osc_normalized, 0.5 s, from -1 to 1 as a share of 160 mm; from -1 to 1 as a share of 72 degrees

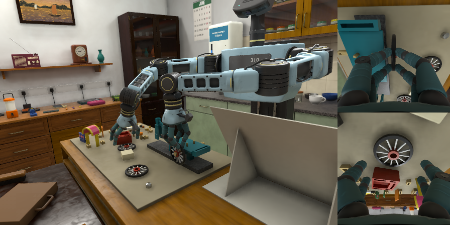R 541 -374 66, 0 -40 -91, 100 -2 0, 99, tips 18 -58 131, 19 58 131, -19 58 131, -19 -58 131. L 498 -45 112, -4 1 -100, 100 -5 -4, 2, tips 19 8 131, 19 -9 131, -19 -9 131, -19 9 131. Base. Camera 969 525 404, -60 -77 -23, -78 62 -6

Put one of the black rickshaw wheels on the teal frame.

[0.000, 0.000, 0.000, 0.000, 0.000, 0.000, -0.78, 0.000, 0.000, 0.000, 0.000, 0.000, 0.000, 0.000, 0.000, 0.000, 0.000, 0.000, 0.000, -0.046, 0.003, -0.005, 0.000, 0.000, 0.000, 1.00, 0.000, 0.000, 0.000, 0.000, 0.000, 0.000, 0.000, 0.000, 0.000, 0.000, 0.000, 0.000, 0.000, 0.000, 0.000]
